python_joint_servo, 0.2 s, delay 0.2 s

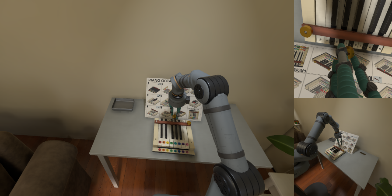R joints 35 -55 45 81 -26 58 140, 639 32 115, 13 -10 -99, -76 63 -16, 31. Torso joints 738. Base. Camera 24 176 799, 74 6 -67, 8 -100 0
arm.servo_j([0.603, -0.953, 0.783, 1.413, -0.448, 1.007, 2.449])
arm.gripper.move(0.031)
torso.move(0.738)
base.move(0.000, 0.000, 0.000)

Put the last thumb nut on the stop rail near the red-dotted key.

arm.servo_j([0.444, -0.963, 0.815, 1.348, -0.475, 1.076, 2.593])
arm.gripper.move(0.022)
